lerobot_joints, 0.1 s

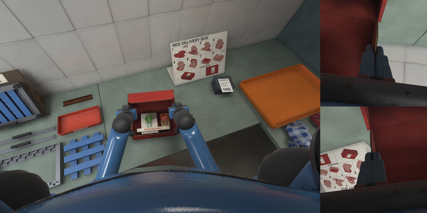R joints -20 -15 122 -14 -63 19, 481 -117 186, 72 4 -70, -5 100 0, 2. L joints -19 -14 121 -16 -64 21, 487 132 181, 71 1 -70, -1 100 0, 6. Torso joints 780. Base. Head -5 61. Camera 94 -5 888, 49 -4 -87, -8 -100 0
{"right_j1.pos": -20.4, "right_j2.pos": -14.7, "right_j3.pos": 121.7, "right_j4.pos": -13.8, "right_j5.pos": -63.2, "right_j6.pos": 18.6, "right_grip.pos": 2, "left_j1.pos": -19.0, "left_j2.pos": -13.9, "left_j3.pos": 120.5, "left_j4.pos": -15.6, "left_j5.pos": -64.0, "left_j6.pos": 21.1, "left_grip.pos": 7, "t1.pos": 780.0, "forward.pos": 0.0, "left.pos": 0.0, "turn_left.pos": 0.0, "pan.pos": -4.5, "tilt.pos": 60.8}

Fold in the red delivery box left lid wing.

{"right_j1.pos": -30.0, "right_j2.pos": -15.1, "right_j3.pos": 118.3, "right_j4.pos": -29.8, "right_j5.pos": -64.0, "right_j6.pos": 42.6, "right_grip.pos": 1, "left_j1.pos": -28.2, "left_j2.pos": -14.2, "left_j3.pos": 117.5, "left_j4.pos": -31.8, "left_j5.pos": -65.1, "left_j6.pos": 45.0, "left_grip.pos": 0, "t1.pos": 779.6, "forward.pos": -0.1, "left.pos": -0.1, "turn_left.pos": 0.0, "pan.pos": -4.5, "tilt.pos": 60.8}
